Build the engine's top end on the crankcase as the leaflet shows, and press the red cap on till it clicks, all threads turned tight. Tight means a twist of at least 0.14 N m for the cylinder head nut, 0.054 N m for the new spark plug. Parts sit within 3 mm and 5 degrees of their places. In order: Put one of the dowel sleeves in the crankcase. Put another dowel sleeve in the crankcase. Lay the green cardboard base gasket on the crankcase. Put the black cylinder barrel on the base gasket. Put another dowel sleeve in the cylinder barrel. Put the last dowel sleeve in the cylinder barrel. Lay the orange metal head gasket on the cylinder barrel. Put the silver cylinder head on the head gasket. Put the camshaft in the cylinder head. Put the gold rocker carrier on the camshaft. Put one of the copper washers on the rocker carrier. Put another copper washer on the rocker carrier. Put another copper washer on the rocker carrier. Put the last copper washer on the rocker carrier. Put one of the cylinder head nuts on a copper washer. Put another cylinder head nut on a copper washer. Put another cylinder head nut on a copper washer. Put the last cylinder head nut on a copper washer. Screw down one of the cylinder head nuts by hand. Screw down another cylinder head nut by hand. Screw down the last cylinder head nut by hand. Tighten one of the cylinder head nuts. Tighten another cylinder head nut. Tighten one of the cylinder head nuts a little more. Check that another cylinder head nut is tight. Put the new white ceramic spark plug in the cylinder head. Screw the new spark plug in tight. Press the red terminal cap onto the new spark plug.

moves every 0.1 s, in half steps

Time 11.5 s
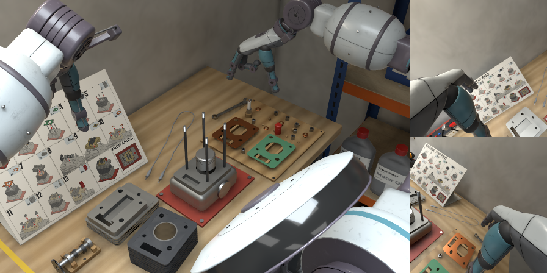C540 R532692538497599489413503550086t521486652i522629653m508555593e644649461 L425645444500600499571499430119t521514652i530370654m506370654e394626327

R528530534506508497500e504474489
R534526533506508497500e504474489
R538524532506508497500e508476487
R539522530506508497500e508478487
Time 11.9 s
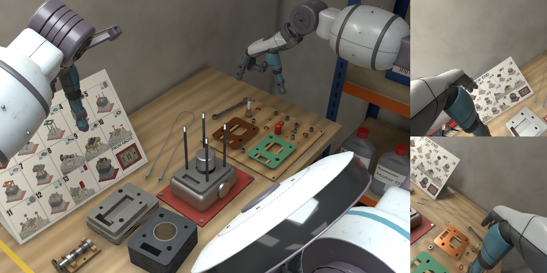C540 R539698545498600493416503555086t521486652i522629653m508555593e645644459 L425645444500600499571499430119t521514652i530370654m506370654e394626327

R541520530506508497500e508480487
R543518527506508497500e508478485
R543516525504508497500e508478485
R540514522504508499500e508482487
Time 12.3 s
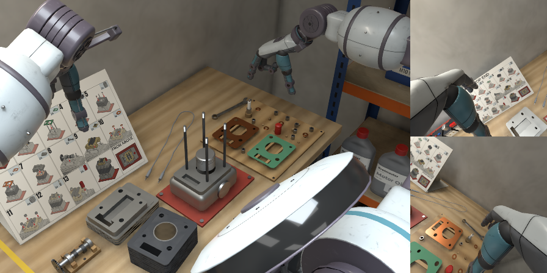C540 R548701550499600496420502559086t521486652i522629653m508555593e646640456 L425644444500600500571499430119t521514652i530370654m506370654e393626327

R538512520504508499500e508484487 L500500500
R537512518504508497500e506486489
R535510516504506497500e506488489
R531508513504504497500e505488491
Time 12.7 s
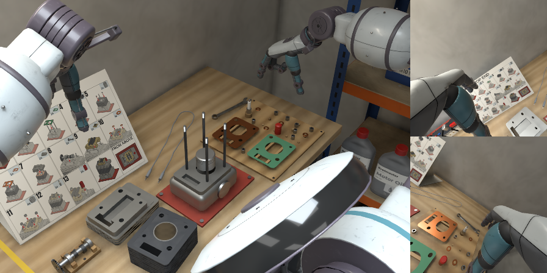C540 R556704554500600498423501563086t521486652i522629653m508555593e648637453 L425645444500600500571499430119t521514652i530370654m506370654e394626327

R526506510502504498500e503490493
R520502509502504498500e503492493
R513504506e501494496
R509504503502502500500
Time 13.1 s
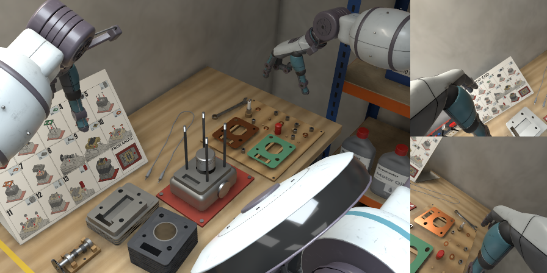C540 R559705556501600499424501565086t521486652i522629653m508555593e649636452 L425645444500600499571499430119t521514652i530370654m506370654e393626327

hold
hold
hold
hold
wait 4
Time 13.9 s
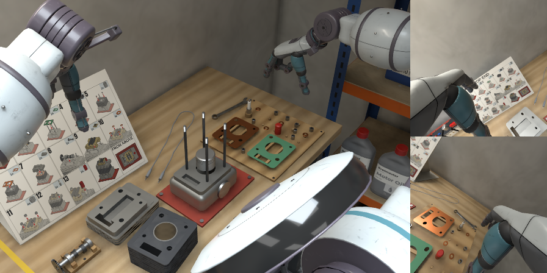C540 R560705556501600500424501565086t521486652i522629653m508555593e649636452 L425645444500600499571499430119t521514652i530370654m506370654e393626327

L508512497500508500500
L517526491500518500500
L524540488500528500500
L528546485500534500500
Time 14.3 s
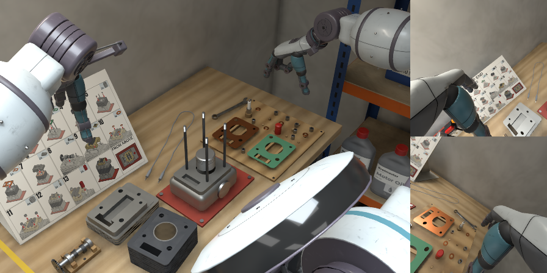C540 R560705556501600500424501565086t521486652i522629653m508555593e649636452 L429650442500600499560500420119t521514652i530370654m506370654e391630325

L532550485500536500500
L534550484500536500500e478542477
L532550485500536498500e480540477
L532552485500536498500e480544479
